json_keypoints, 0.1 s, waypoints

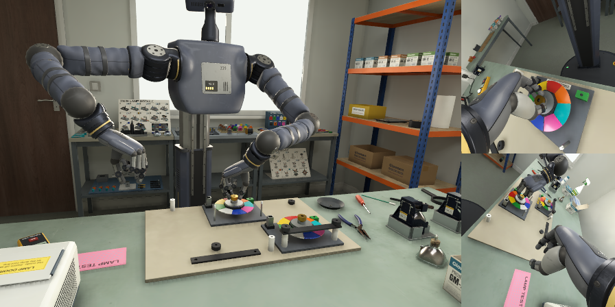R 401 -375 188, 0 0 -100, 34 94 0, 14, tips 15 27 124, 15 68 125, 6 44 74, -10 40 66, -21 39 60. L 371 -41 76, 0 0 -100, 78 63 0, 17, tips 17 -32 124, 24 -62 125, 6 -64 126, -10 -40 60, -22 -41 54. Base. Camera 1148 -489 444, -85 47 -24, 47 88 3
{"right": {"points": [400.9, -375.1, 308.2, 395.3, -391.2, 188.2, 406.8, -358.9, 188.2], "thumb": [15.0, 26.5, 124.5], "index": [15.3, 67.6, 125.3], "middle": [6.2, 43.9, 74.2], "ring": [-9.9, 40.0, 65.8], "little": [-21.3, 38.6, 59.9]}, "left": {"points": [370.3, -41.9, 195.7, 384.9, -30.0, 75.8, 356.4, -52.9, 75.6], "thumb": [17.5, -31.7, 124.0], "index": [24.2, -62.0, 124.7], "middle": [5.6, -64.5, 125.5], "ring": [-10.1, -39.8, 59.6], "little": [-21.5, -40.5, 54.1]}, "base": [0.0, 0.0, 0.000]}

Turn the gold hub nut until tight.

{"right": {"points": [401.0, -376.4, 307.8, 395.4, -392.1, 187.8, 406.8, -360.3, 187.8], "thumb": [15.1, 27.2, 124.6], "index": [14.9, 67.7, 125.4], "middle": [6.0, 43.2, 73.7], "ring": [-9.9, 40.1, 65.9], "little": [-20.7, 38.6, 59.1]}, "left": {"points": [370.8, -43.3, 196.4, 381.7, -41.5, 76.4, 360.1, -44.8, 76.4], "thumb": [17.0, -34.1, 123.0], "index": [23.7, -61.0, 124.2], "middle": [5.6, -62.4, 124.0], "ring": [-10.2, -39.9, 59.9], "little": [-21.1, -40.6, 54.0]}, "base": [0.1, 0.0, 0.001]}
